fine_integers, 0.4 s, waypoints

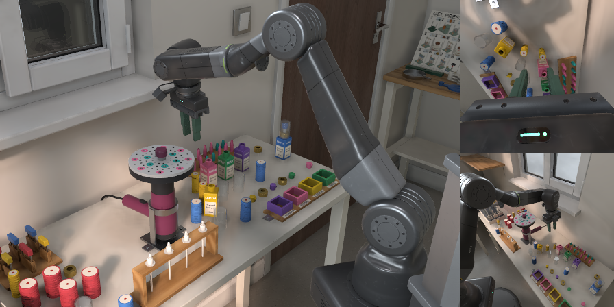R 586 323 207, 6 -7 -100, 90 45 2, 34. Base. Camera -715 583 831, 85 -24 -46, -26 -96 2
58620,32263,20717,16075,25925,-451,3408,0,0,0

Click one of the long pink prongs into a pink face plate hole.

70197,27450,12554,10236,27809,-827,3408,-14,-2,0
